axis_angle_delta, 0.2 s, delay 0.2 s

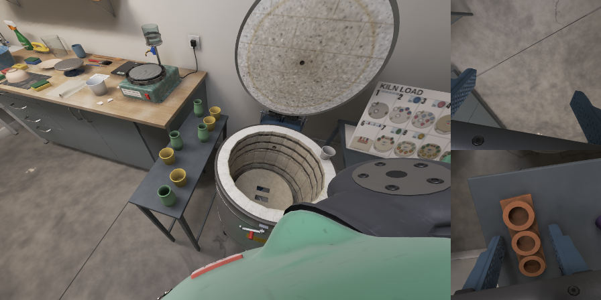R 20 -699 526, 0 0 -100, 74 -67 0, 52. L 591 692 1053, 0 0 -100, 0 100 0, 110. Base. Head -30 50. Camera 120 -38 1268, 55 -32 -77, -50 -87 0

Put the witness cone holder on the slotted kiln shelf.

right position: 0.0 0.0 0.0; rotation: -0.19 0.97 -0.17 0.1; gripper: 4.2
left position: 0.0 0.0 0.0
base: 0.0 0.0 0.0
